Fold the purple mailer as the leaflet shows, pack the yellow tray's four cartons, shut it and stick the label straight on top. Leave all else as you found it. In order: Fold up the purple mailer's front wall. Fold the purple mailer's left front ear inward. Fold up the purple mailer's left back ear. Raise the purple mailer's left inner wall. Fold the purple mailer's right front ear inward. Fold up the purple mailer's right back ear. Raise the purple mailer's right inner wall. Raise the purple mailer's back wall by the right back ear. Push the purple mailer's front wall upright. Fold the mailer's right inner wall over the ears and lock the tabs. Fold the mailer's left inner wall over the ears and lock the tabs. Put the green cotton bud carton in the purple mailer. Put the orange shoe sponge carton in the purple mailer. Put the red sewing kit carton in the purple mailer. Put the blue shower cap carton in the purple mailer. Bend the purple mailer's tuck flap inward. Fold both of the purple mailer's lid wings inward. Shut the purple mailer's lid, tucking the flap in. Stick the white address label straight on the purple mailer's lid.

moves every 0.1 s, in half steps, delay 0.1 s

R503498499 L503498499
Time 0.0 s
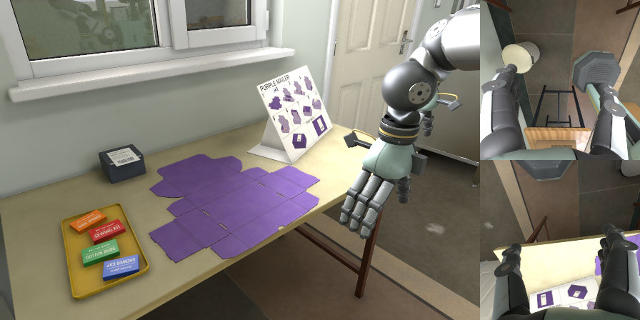C528 R621599455501600500418501443126t500425645i523574647m500574647r477574647e696514464 L567599373500600500583500556126t500576645i523426647m500426647r477426647e601511307

R503496499 L503496499
R503488499e498492499 L503488499e497490503
R504478499e498480499 L504476499e497478503
R504468499e498470499 L504468499e497468503
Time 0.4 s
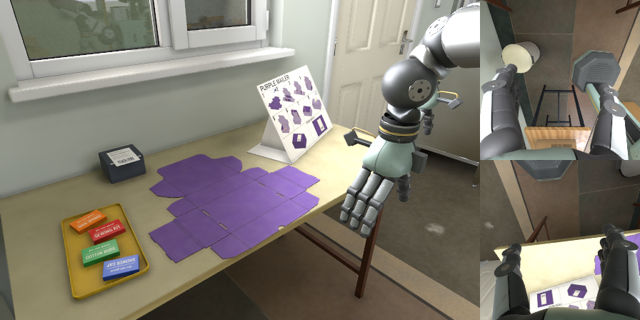C528 R621597455501600500418501443126t500425645i523574647m500574647r477574647e696513464 L567597373500600500583500556126t500576645i523426647m500426647r477426647e601510307

R503460499e496464499 L503460499e497462503
R503452499e497458497 L502450501e499456504
R503448499e498456495 L502446501e501454503
R502450501e498456495 L503450499e501456503
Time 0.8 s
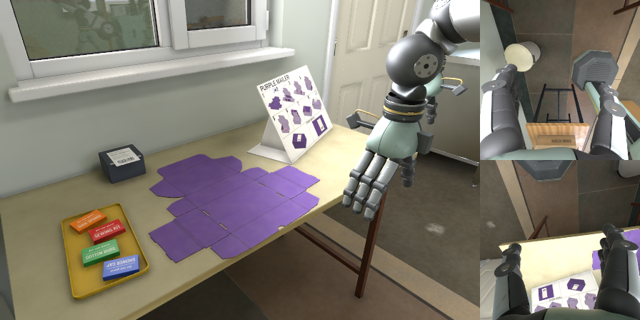C528 R621588455501600500418501443126t500425645i523574647m500574647r477574647e696505464 L567588373500600500583500556126t500576645i523426647m500426647r477426647e602502307

R503456499e497460497 L503454499e499458502
R504458499e498462499 L503458499e497460503
R504460499e498462499 L503460499e497460503
R502460501e496462499 L504460499e497460503
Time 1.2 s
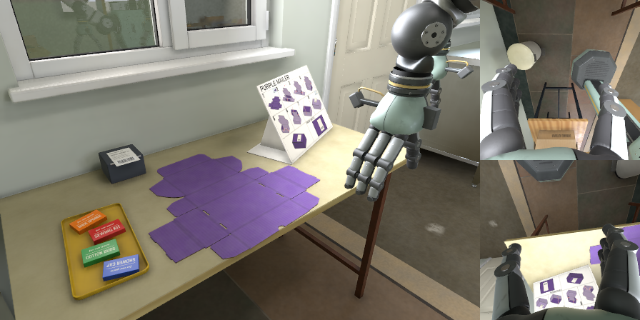C528 R621578455501600500418501443126t500425645i523574647m500574647r477574647e697495463 L567578373500600500583500556126t500576645i523426647m500426647r477426647e602492307

R502456501e496460499 L504456499e497458503
R503456499e496460499 L503454499e497458503
R503460499e496460499 L503458499e497460503
R503460499e496460499 L502458501e497460503
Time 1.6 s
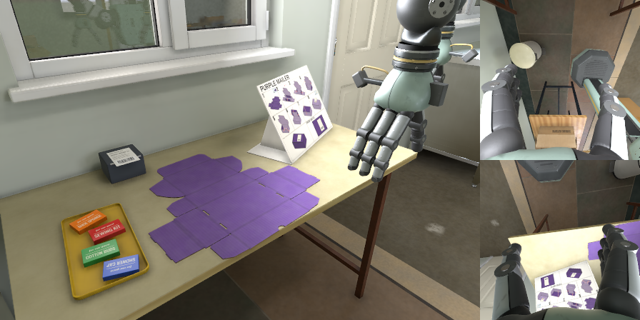C528 R621569455501600500418501443126t500425645i523574647m500574647r477574647e697486463 L567569373500600500583500556126t500576645i523426647m500426647r477426647e602483307

R504456499e498460499 L504458501e497460503
R504456499e498460499 L504458499e497460503
R504458499e496460499 L503458499e497460501
R503460499e496462499 L503458499e497460503
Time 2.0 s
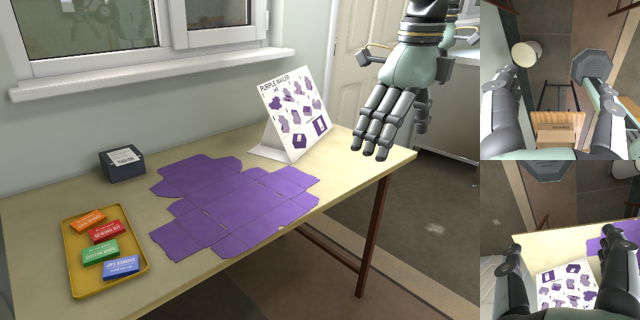C528 R621560455501600500418501443126t500425645i523574647m500574647r477574647e697477463 L567560373500600500583500556126t500576645i523426647m500426647r477426647e602474307

R503458499e496462499 L503458499e497460503
R503458499e496462499 L504458499e497460503
R503456499e497460497 L504456499e499458504
R504458499e496462499 L503458499e497460503
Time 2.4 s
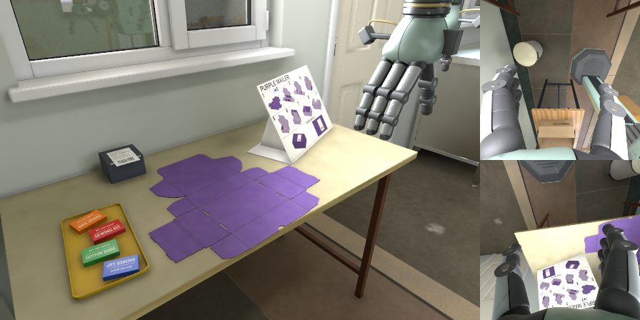C528 R621551455501600500418501443126t500425645i523574647m500574647r477574647e697468464 L567551373500600500583500556126t500576645i523426647m500426647r477426647e602465307

R504462499e496462501 L503460499e495460502
R504470499e495464502 L504468499e491464501
R503480499e495476502 L504478499e493474502
R503490499e496490499 L503490499
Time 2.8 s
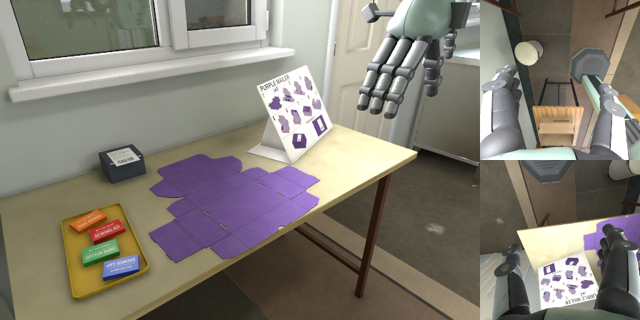C528 R621544455501600500418501443126t500425645i523574647m500574647r477574647e696459464 L567543373500600500583500556126t500576645i523426647m500426647r477426647e602456307

hold
hold
hold
hold
B502503501
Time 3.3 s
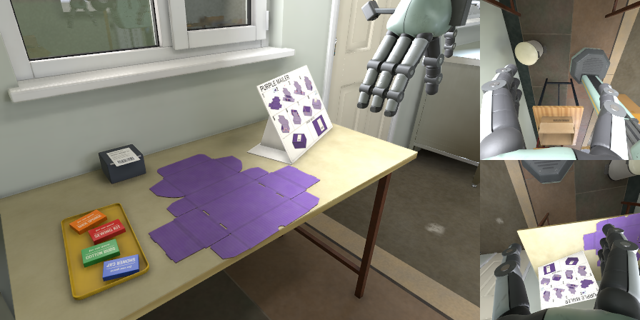C528 R621543455501600500418501443126t500425645i523574647m500574647r477574647e696458464 L567543373500600500583500556126t500576645i523426647m500426647r477426647e601455307

B507509504
B513517508
B518525512
B523533516
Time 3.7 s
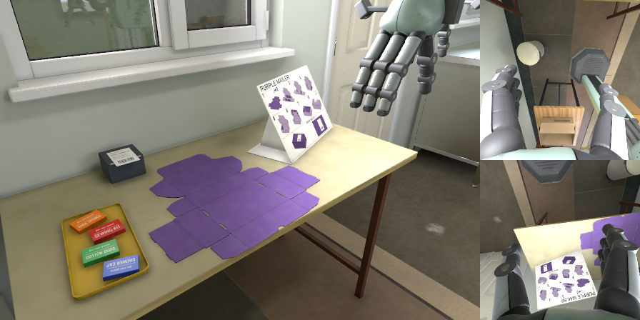C528 R615543454500600500419500442126t500425645i523574647m500574647r477574647e690458464 L562542371500600500582500558126t500576645i523426647m500426647r477426647e597455306

B528540519
B532545522
B535549523
B536552525
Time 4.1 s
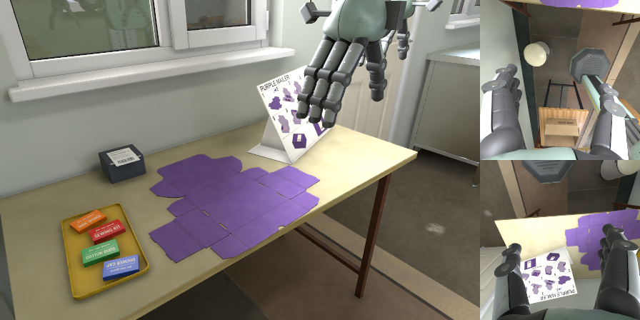C528 R586543448501600500422501437126t500425645i523574647m500574647r477574647e664458463 L539543362500600500578500563126t500576645i523426647m500426647r477426647e580455300

B538554526
B538555526
B538555526
B536552525
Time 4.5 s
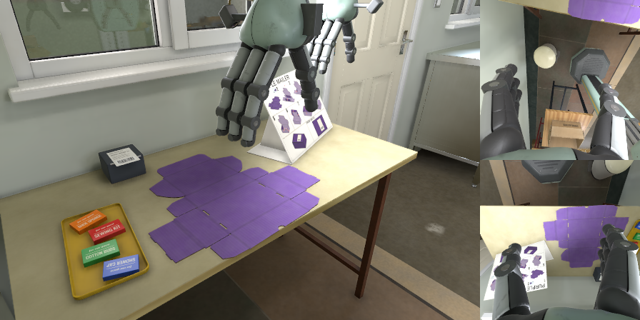C528 R551543438501600500428501431126t500425645i523574647m500574647r477574647e628458459 L511543349500600500573500569126t500576645i523426647m500426647r477426647e558455290

B534548523
B532545522
B527538519
B523532516
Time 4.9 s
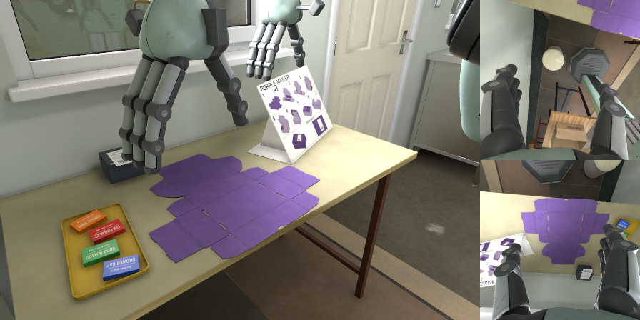C528 R521543427501600500433501426126t500425645i523574647m500574647r477574647e596458454 L487543335500600500568500573126t500576645i523426647m500426647r477426647e538455279

B518525512
B513517508
B507509504
hold
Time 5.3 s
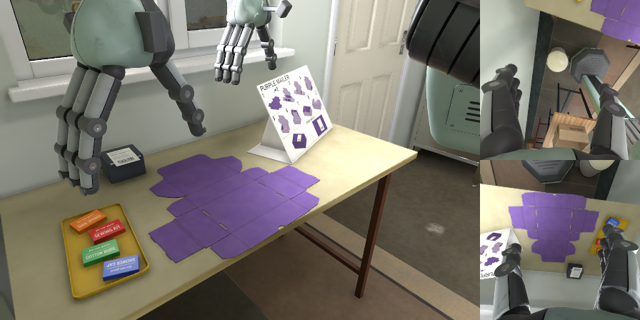C528 R507543421501600500435501424126t500425645i523574647m500574647r477574647e579458450 L476543328500600500565499576126t500576645i523426647m500426647r477426647e527455273

hold
hold
hold
hold
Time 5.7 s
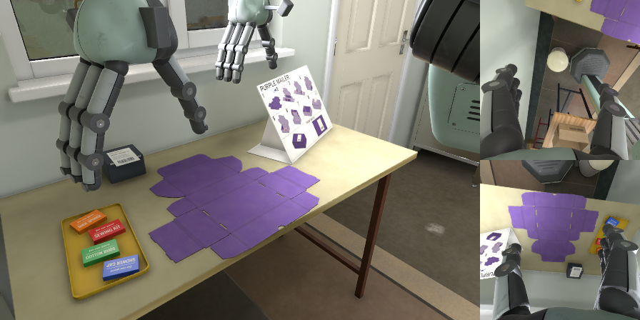C528 R508543421500600500435500424126t500425645i523574647m500574647r477574647e578458450 L477542328500600500565500576126t500576645i523426647m500426647r477426647e527455272

R498500499
hold
L504500501502496501500
L500504500506490500500
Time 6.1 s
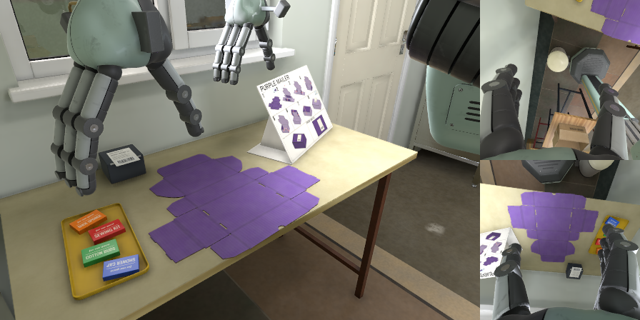C528 R507543421501600500435501424126t500425645i523574647m500574647r477574647e577458449 L476543328500600500565500576126t500576645i523426647m500426647r477426647e526455273

L494510498510486497500
L489514496510482495500
L486520497513478494500e480538478
L485528501515476493500e478550473
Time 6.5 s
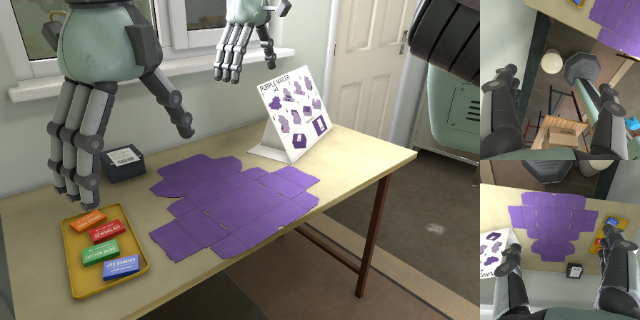C528 R507543421501600500435501424126t500425645i523574647m500574647r477574647e577458449 L473546328502600508555492583126t500576645i523426647m500426647r477426647e525459269

L482534502515472493500e475556474
L483540505517468489500e473562475
L484546509518466485500e468570476
L482554515516466485500e464576481
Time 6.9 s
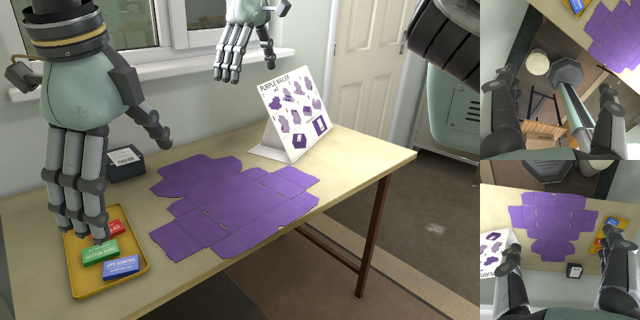C528 R507543421501600500435501424126t500425645i523574647m500574647r477574647e577458449 L469555329507597522534477591126t500576645i523426647m500426647r477426647e520471263

L484562522515466482500e462580488
L487570529515466478500e457586495
L490574539513466475500e454590503
L495580549510466474500e450594516
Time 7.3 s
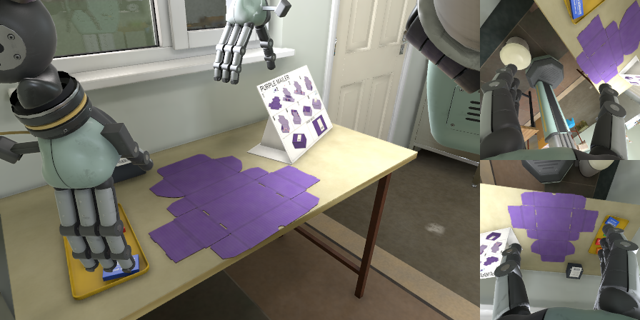C528 R507543421501600500435501424126t500425645i523574647m500574647r477574647e577458449 L465569334515592536504463593126t500576645i523426647m500426647r477426647e512489260

L500584559506468472500e448592526
L505584568502472471500e445588540
L509582576500476472500e444584548
L516584585496478471500e445578559
